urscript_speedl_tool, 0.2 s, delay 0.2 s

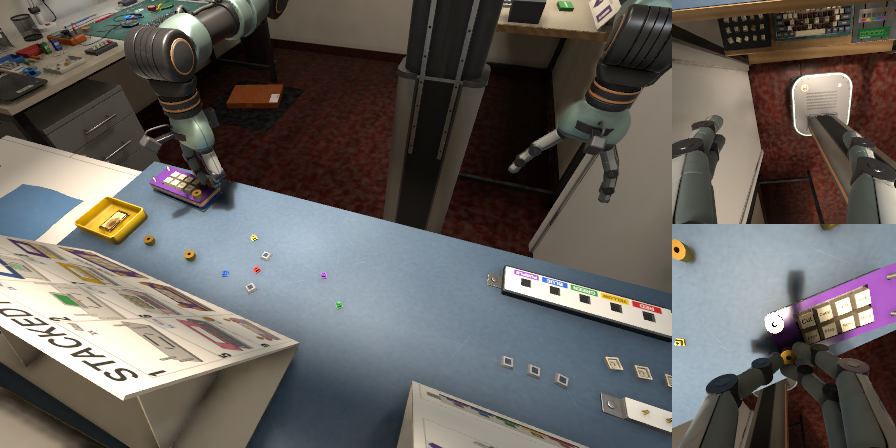R -255 424 503, 0 100 0, -69 0 72, 2, tips 0 -9 144, 12 17 146, -12 3 145. L 390 409 465, 0 100 1, -87 -1 49, 126, tips 0 75 145, 12 -74 147, -12 -74 147. Base. Camera 471, -2 75 67, 100 3 0

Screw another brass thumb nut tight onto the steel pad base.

speedl(in_tool([0.002, 0.001, 0.000, -0.02, 0.04, 1.02]), a=5) # right
rq_move(255) # right
set_thumb([0.000, 0.000, 0.000]) # right
set_index([0.000, 0.000, 0.000]) # right
set_middle([0.000, 0.000, 0.000]) # right
speedl(in_tool([0.000, 0.000, 0.000, 0.00, 0.00, 0.00]), a=5) # left
rq_move(0) # left
set_thumb([0.000, 0.000, 0.000]) # left
set_index([0.000, 0.000, 0.000]) # left
set_middle([0.000, 0.000, 0.000]) # left
set_base([0.000, 0.000, 0.00])
